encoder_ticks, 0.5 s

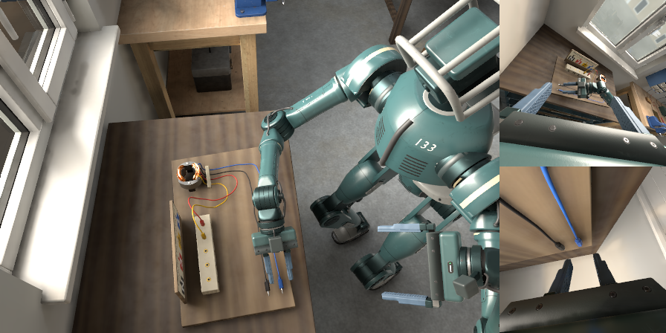R joints 59 14 -59 85 -108 54 -18, 539 108 66, 25 78 -58, -95 31 0, 39. L joints 61 50 5 122 93 -101 -138, 402 249 361, 64 -59 -48, -42 -80 43, 110. Torso joints 303. Base. Camera 702 343 1062, -21 -49 -85, -88 47 -5
2721,2212,1376,3015,820,2662,1847,39,2738,2620,2100,3436,3107,903,478,110,303,0,0,2048

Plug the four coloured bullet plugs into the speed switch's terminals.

2686,2212,1361,3001,801,2624,1831,26,2738,2620,2100,3436,3107,903,478,110,303,0,0,2048
